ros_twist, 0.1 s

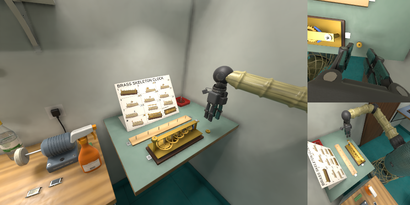R 602 -495 971, 0 1 -100, 11 -99 -1, 40. Base. Camera 139 -25 1351, 86 -24 -46, -27 -96 0

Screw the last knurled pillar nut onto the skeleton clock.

twist: {linear: {x: 0.000, y: -0.005, z: -0.178}, angular: {x: -0.01, y: 0.04, z: 0.53}}
gripper: {position: 0.040}
cmd_vel: {linear: {x: 0.000, y: 0.000}, angular: {z: 0.00}}
